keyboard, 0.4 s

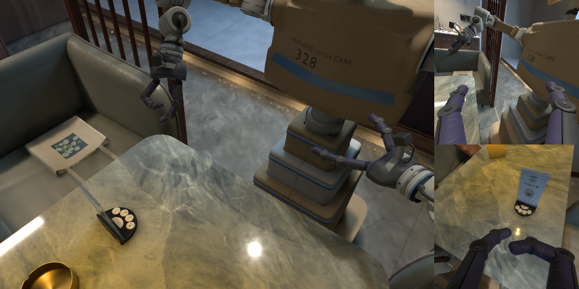R -138 533 629, -13 71 -69, -95 10 28, 0, tips 0 0 146, 0 11 109. L 264 475 502, -44 14 89, 86 -19 46, 126, tips 0 75 146, 0 -74 147. Camera 758, -1 71 71, 100 1 0

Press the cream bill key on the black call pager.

R> a38 f63 s46 k2 e13 l6
